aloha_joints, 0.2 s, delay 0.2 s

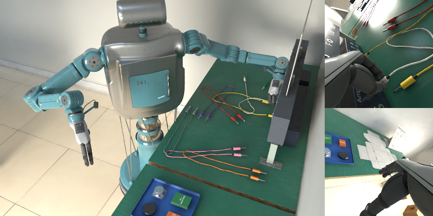R joints 23 67 -6 132 54 -84 40, 439 -342 235, 0 0 -100, 100 0 0, 96, tips 15 -12 123, 21 106 124, 4 106 125. L joints -22 53 53 57 85 -87 -106, 191 690 46, -2 16 -99, -71 69 13, 7, tips 14 -34 125, 21 -56 125, 4 -56 125. Torso joints 292. Base. Camera 1348 -268 1114, -76 20 -62, 29 96 -4
[-0.386, 0.925, 0.928, 0.992, 1.481, -1.526, -1.846, 0.08, 0.014, -0.034, 0.125, 0.021, -0.056, 0.125, 0.004, -0.056, 0.125, 0.397, 1.166, -0.102, 2.304, 0.943, -1.474, 0.706, 1.00, 0.015, -0.012, 0.123, 0.021, 0.106, 0.124, 0.004, 0.106, 0.125, 0.292, 0.000, 0.000, 0.000]

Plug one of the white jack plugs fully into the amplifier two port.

[-0.452, 0.907, 0.902, 1.177, 1.374, -1.460, -1.697, 0.00, 0.016, -0.056, 0.117, 0.020, -0.042, 0.119, 0.005, -0.047, 0.121, 0.396, 1.166, -0.101, 2.304, 0.944, -1.473, 0.706, 1.00, 0.015, -0.012, 0.123, 0.021, 0.106, 0.124, 0.004, 0.106, 0.125, 0.292, 0.000, 0.000, 0.000]
